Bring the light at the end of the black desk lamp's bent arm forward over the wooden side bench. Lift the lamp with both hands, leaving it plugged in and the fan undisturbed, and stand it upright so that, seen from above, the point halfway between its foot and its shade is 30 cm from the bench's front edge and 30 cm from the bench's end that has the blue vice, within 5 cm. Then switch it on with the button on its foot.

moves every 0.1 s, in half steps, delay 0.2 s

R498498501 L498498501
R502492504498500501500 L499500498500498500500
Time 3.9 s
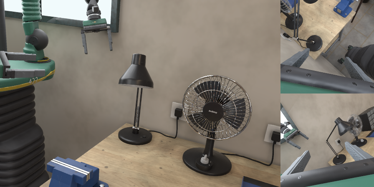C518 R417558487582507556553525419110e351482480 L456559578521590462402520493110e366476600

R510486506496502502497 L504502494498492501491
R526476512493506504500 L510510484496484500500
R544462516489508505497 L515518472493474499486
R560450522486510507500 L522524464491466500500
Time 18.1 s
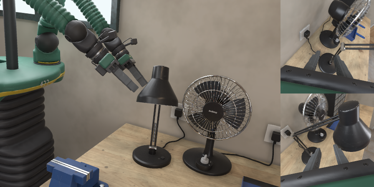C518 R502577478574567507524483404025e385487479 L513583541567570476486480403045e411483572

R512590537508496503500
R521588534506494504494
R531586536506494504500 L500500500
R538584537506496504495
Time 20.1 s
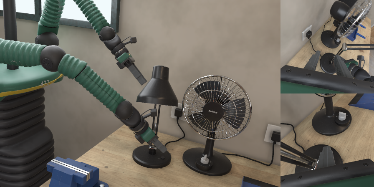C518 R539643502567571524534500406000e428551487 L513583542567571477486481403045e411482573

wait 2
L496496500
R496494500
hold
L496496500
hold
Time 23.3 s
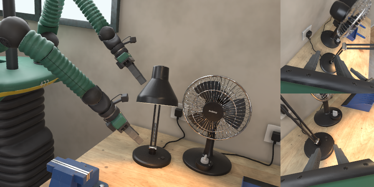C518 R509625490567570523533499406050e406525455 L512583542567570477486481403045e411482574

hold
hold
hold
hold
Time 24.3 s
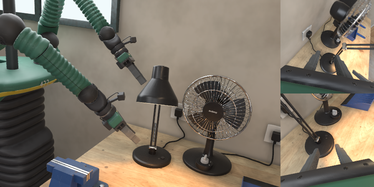C518 R507625490567571524533500406050e406525455 L513583542567571477486481403045e411482574

hold
hold
hold
hold
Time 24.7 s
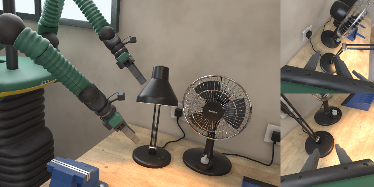C518 R507625490567571524533500406050e406525455 L513583542567571477486481403045e411482574

hold
hold
hold
hold
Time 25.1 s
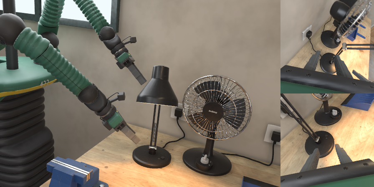C518 R507625490567571524533500406050e406525455 L513583542567571477486481403045e411482574

done
